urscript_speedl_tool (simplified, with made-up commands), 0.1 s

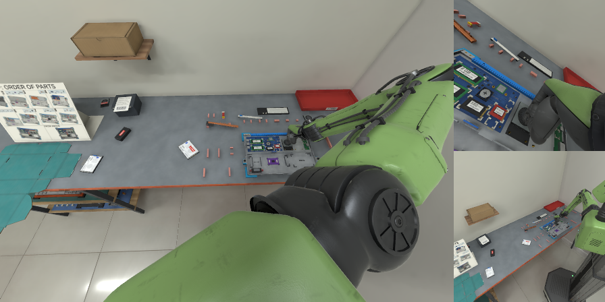R 318 663 460, -1 100 -8, 0 8 100, 0, tips 21 43 81, 19 39 121, 6 44 75, -10 40 66. Base. Camera 689, 0 86 52, 100 0 0

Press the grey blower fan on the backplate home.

speedl(in_tool([0.002, -0.012, -0.002, 0.00, 0.00, 0.00]), a=5)
rq_move(255)
set_thumb([0.000, 0.000, 0.000])
set_index([0.000, 0.000, 0.000])
set_middle([0.000, 0.000, 0.000])
set_ring([0.000, 0.000, 0.000])
set_base([0.000, 0.000, 0.00])
